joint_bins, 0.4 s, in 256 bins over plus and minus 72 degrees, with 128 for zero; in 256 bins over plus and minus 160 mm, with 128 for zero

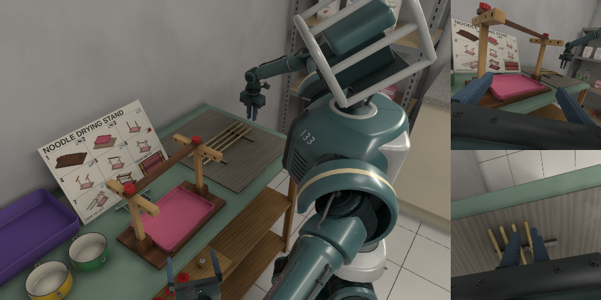R joints 69 88 -102 65 105 -60 92, 304 -675 84, 0 0 -100, -87 49 0, 19. L joints 61 55 -124 93 49 61 3, 387 146 123, 38 -92 12, -92 -39 -3, 110. Torso joints 456. Base. Camera 194 700 932, 13 -79 -60, -99 -16 -1

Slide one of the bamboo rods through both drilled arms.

123 124 126 123 133 134 125 44 128 128 128 128 128 128 128 255 128 128 128 128
